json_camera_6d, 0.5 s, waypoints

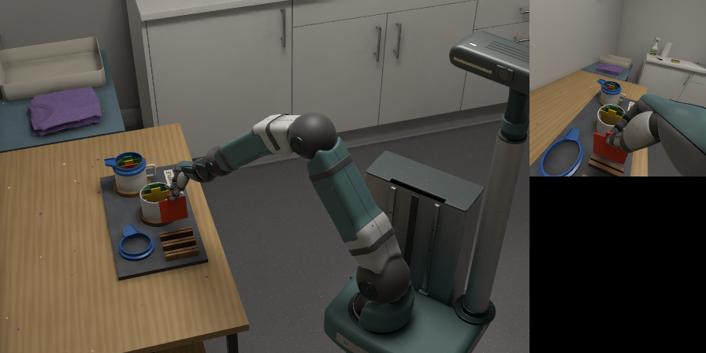R -243 48 2097, -48 76 44, -21 -59 78, 0, tips 15 40 125, 16 55 126, 6 45 65. Base. Camera 1496, -2 -78 -62
{"arm": {"position": [-0.243, 0.048, 2.097], "rotation": [-0.852, -0.287, -0.439, -0.206, -0.585, 0.784], "gripper": 0.000, "thumb": [0.015, 0.040, 0.125], "index": [0.016, 0.055, 0.126], "middle": [0.006, 0.045, 0.065]}, "base": [0.000, 0.000, 0.000]}

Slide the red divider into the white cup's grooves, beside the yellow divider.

{"arm": {"position": [-0.290, -0.025, 2.121], "rotation": [-0.855, -0.298, -0.424, -0.184, -0.589, 0.787], "gripper": 0.000, "thumb": [0.016, 0.048, 0.123], "index": [0.017, 0.047, 0.123], "middle": [0.006, 0.045, 0.064]}, "base": [0.000, 0.000, 0.000]}
